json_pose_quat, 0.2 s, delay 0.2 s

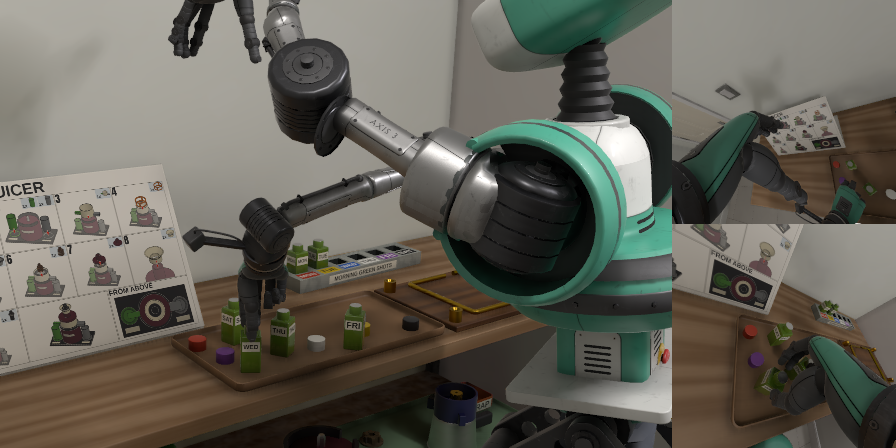R 524 6 77, 0 0 -100, 59 -81 0, 39, tips 15 21 124, 24 75 125, 6 75 125, -10 40 65, -21 39 59. L 596 -13 493, 0 0 -100, -100 0 0, 96, tips 15 12 123, 21 -106 124, 4 -106 125, -13 -107 122, -28 -104 102. Base. Camera -231 1146 637, 45 -85 -27, -87 -48 4
{"right": {"position": [0.524, 0.006, 0.077], "rotation": [0.001, 0.951, 0.308, -0.001], "gripper": 0.039, "thumb": [0.015, 0.021, 0.124], "index": [0.024, 0.075, 0.125], "middle": [0.006, 0.075, 0.125], "ring": [-0.010, 0.040, 0.065], "little": [-0.021, 0.039, 0.059]}, "left": {"position": [0.596, -0.013, 0.493], "rotation": [0.002, 0.707, -0.707, -0.001], "gripper": 0.096, "thumb": [0.015, 0.012, 0.123], "index": [0.021, -0.106, 0.124], "middle": [0.004, -0.106, 0.125], "ring": [-0.013, -0.107, 0.122], "little": [-0.028, -0.104, 0.102]}, "base": [0.000, 0.000, 0.000]}

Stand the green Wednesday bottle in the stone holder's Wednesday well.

{"right": {"position": [0.523, 0.006, 0.055], "rotation": [0.001, 0.951, 0.308, 0.000], "gripper": 0.014, "thumb": [0.015, 0.030, 0.123], "index": [0.023, 0.066, 0.125], "middle": [0.006, 0.067, 0.125], "little": [-0.021, 0.039, 0.060]}}
